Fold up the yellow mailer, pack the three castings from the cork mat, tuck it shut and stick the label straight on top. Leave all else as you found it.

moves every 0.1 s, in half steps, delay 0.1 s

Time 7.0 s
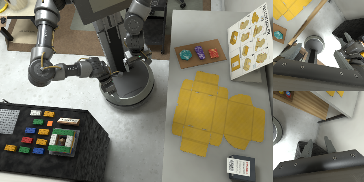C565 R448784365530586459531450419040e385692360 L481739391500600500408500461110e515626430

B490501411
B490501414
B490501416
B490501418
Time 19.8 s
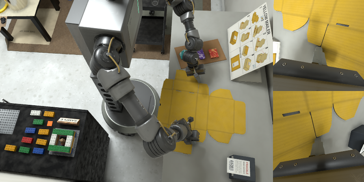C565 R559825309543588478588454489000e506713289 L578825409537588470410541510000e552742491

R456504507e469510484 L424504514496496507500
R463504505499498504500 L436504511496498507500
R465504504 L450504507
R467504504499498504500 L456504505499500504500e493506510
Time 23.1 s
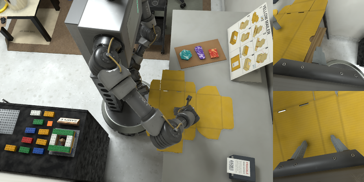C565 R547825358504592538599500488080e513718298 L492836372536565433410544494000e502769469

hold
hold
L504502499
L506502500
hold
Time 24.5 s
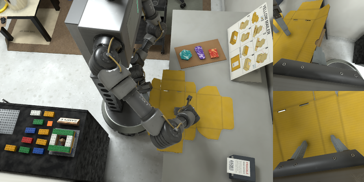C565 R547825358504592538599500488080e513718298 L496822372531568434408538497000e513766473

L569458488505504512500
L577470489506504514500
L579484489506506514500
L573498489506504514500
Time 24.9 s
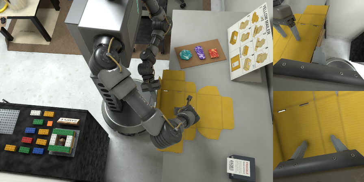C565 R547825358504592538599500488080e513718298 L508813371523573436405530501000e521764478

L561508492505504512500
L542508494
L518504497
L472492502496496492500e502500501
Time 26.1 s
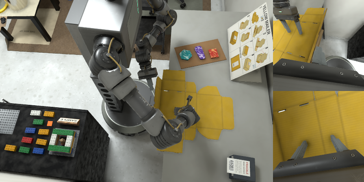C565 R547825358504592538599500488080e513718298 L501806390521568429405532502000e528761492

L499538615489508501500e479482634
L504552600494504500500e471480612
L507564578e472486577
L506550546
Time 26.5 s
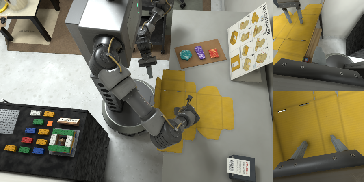C565 R547825358504592538599500488080e513718298 L501814413517562423405532505000e525758518

hold
hold
hold
hold
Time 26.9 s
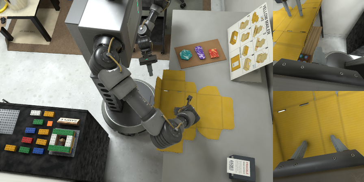C565 R547825358504592538599500488080e513718298 L501820419517562423405532505000e522757523

L517510466505512497500
L534514437511522493500
L556498442515522492500
L567478469516516495500
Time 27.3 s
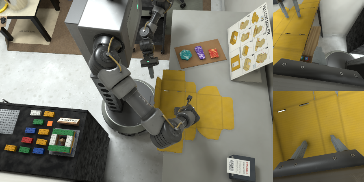C565 R547825358504593538599500488080e513718298 L504821413513563424407534512000e527756517

L571466482520512496500e590444468
L570464476525510495500e594438448
L558466455526512496500e589438417
L541470437528514496500
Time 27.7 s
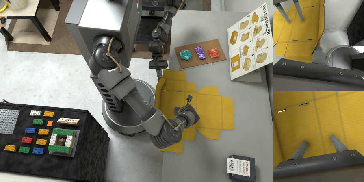C565 R547825358504593538599500488080e513718298 L517816408509573432410535526000e544747509

L519478426528516498500
L497488422527518500500
L477502428526518504500
L462512435523520505500e495486370
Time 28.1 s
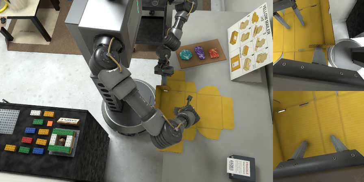C565 R547825358504592538599500488080e513718298 L521812393503585448415530543000e555737479

L453522450519518506500e482494391
L454526460515514505500
L464524476510508503500
L480514490
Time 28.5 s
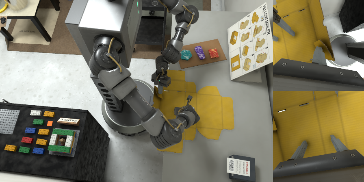C565 R547825358504592538599500488080e513718298 L513815384496591458419522555000e552736464

L512482510496496499500
L538452527490490499500
L551430543484486497500
L548426553482484496500
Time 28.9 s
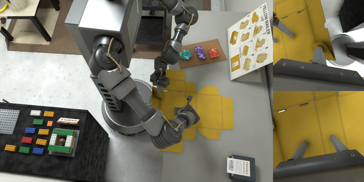C565 R547825358505592538599500488080e513718298 L515811386498589455418524552000e556734470

L542422566480482496500e535474608
R498512499 L539422569478482497521e526474617
R498492499 L549438537486488498500
R496468492 L559462491495492503540
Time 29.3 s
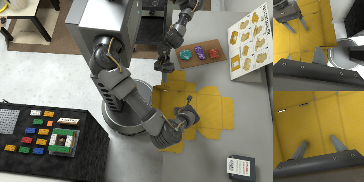C565 R547825358505592538599500488080e513718298 L522797397505583445414531540000e561730486

R496440459 L547492452507486513532
R489426417504504501496 L522516438516478522538
R482422398514522509500 L504526434523472526500
R476422398528538517493 L501530435523470528527
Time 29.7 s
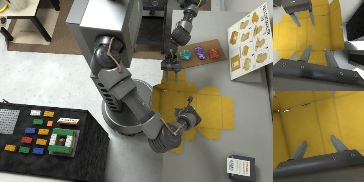C565 R546813348505592539599501486080e505708286 L531794390503586449407521530060e563724475

R472424401535548523500 L501532437521472527500
R476424404536548524497e407454443 L499540443518476522500
R478422403536550524500e410456453 L490558451512486514500
R488422406537550522505e422464463 L481580460e458536453
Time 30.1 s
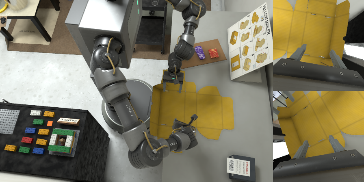C565 R541800331506583555590519461070e490702276 L531800379497592461401503515080e559725462

R533430437533548521500 L484594476e459546477
R586436473531544520510 L492594491e463544490
R621440494529540520500 L501576503
R628442499529540520505 L505548506
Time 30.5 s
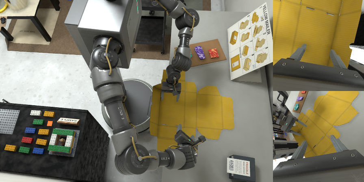C565 R546785317516570569569542441080e483697273 L528818373495593464401500513080e551733455

R625442495530540518500 L503530503
R614448492528538517500 L498520499499500497500
R589470497518526510500 L496510499498500485500
R566496504 L496508499496500474500
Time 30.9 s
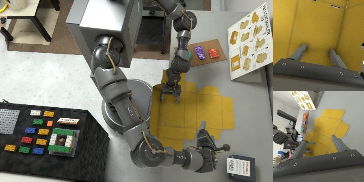C565 R572773316528558577545563436085e495700278 L529825374496593463401500513080e548736455

R552514508 L496506501496500465500
R549518505 L496506501497500463500
R547518504 L496506501497500463500e486506483
R546516508 L496506501495500463500
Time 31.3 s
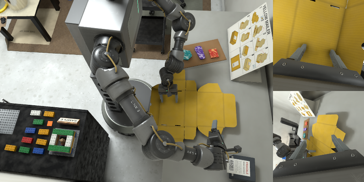C565 R583774317530556577541565436085e505702285 L528824374515591460403521513080e547738455

R538516520 L498506499494500465500
R530516532 L498506499496500465500
R524518537 L498508499496500465500e475514480
R522516536 L498506499498500466500e474514481
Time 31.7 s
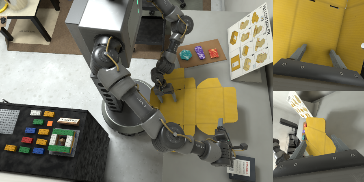C565 R591777321531556577541565436085e514705292 L527823374536583457411545511080e544738451

R516510524 L500508500498498479500
R510504509 L504508501499500489500
hold
hold
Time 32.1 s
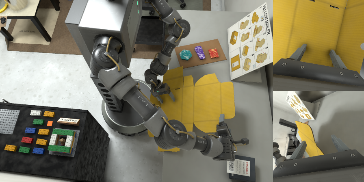C565 R594779326531556577541565436085e516707295 L526823373549575456420559510080e541740448

hold
hold
hold
R503502499
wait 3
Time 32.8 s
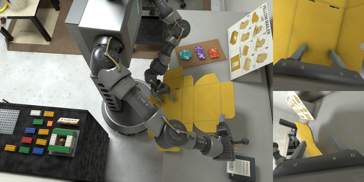C565 R594779326531556577541565436085e517707295 L526823373549575455420559510080e541740448

R502496521500498500500
R502492547499498497500
R506492580
R508496595 L506508502501500503500
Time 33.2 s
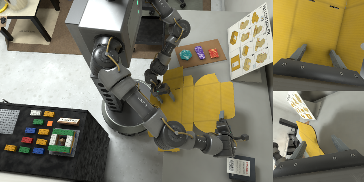C565 R594778332531556577542564436085e516707294 L526823373549575455420559510080e541740448

R498488573499498497500e491502489 L508510502503500516500
R488476532498494493497 L508512501504500528500
R477472501495490488500 L510512501504498535500
R470474497493482481500 L510512501505498537500
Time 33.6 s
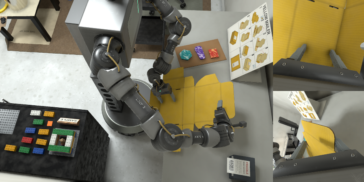C565 R592774344530557577547561436084e511707290 L527823373536583457411544512080e543742454

R461482496490474472494 L510514501505498537500
R455490496488468465486 L508514501505500537500
R447502494487464462500 L508516501505500537500
R442512492488462465486 L508516501506500535500
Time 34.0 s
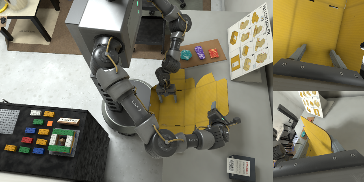C565 R585771343528556578568545442069e507704286 L527824373516590460403523512080e544743458

R433524492488460465500 L506516502504500533500
R425530493488460465488 L506518502504500528500
R418524495490462465500 L504516501503500518500
R415512498492464466487
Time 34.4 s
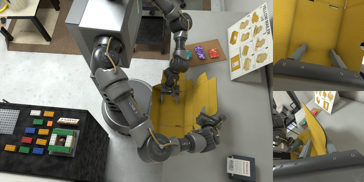C565 R571776342521557579590521461044e500702282 L528825373496592462401501513080e544743459

R416506499493468468500
R421506498493470468481e453484475
R436510497494476473500e464486480
R453512496497482482500
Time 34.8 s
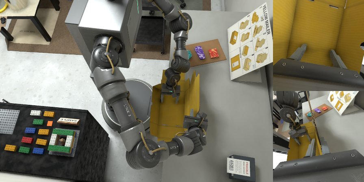C565 R553777342516557580599496483012e489699275 L528825373495593463401500513080e544742458

R468510496501492509500
R475504498504498533487
R487500500503500530500
hold
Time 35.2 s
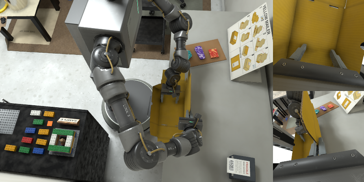C565 R548778341508557582599505487003e489699275 L528825373495593463401500513080e545742458

hold
R496502501501498504500
hold
R498504499
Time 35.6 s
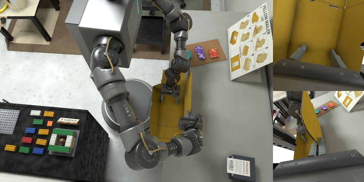C565 R548778341507557582599506487003e490699275 L528825373495593463401500513080e545742458

R498508499
R497512501
R496514501
hold
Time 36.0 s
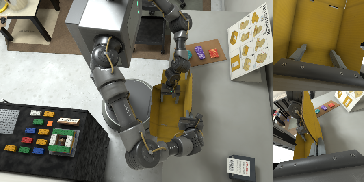C565 R548778341507557582599506487003e490699276 L528825373495593462401500513080e544742458

hold
hold
R500516500
R502516501 L504506501
L508466502e518482502
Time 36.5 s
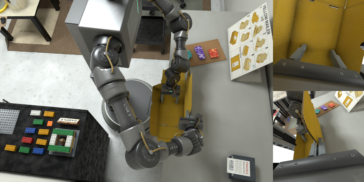C565 R548778341507557582599506487003e490699276 L528825373495593462401500513080e544742458

L513422506498498499480e536466513
L525400527487498500500
L534410559477500501460
L542424580468500501471
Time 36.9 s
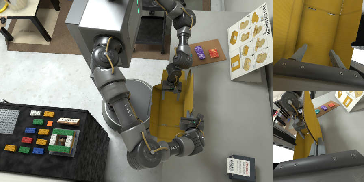C565 R549778341506557582599507488002e491698276 L530812375496591460401501512068e550738463

L546432586466500500465
R496516501 L551466592464498501500
L557502593464498501474
L562526597466500500500
